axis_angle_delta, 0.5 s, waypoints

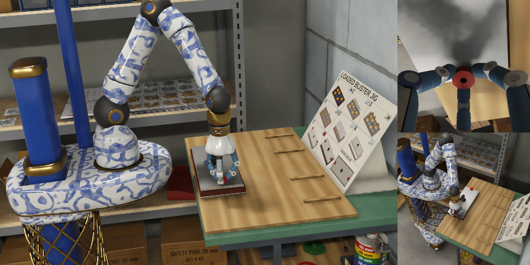R 372 -150 69, -1 0 -100, 71 -70 0, 23, tips 0 -19 146, 18 9 146, -17 10 146. Base. Camera 194 -1430 766, 8 92 -39, 99 -12 -6

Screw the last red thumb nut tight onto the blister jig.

position: 0.0 0.0 0.1; rotation: -0.01 0.01 -1.00 62.4; gripper: 0.8; thumb: 0.0 1.5 -0.7; index: -1.9 -1.0 -1.0; middle: 1.5 -1.1 -0.9
base: 0.0 0.0 0.0
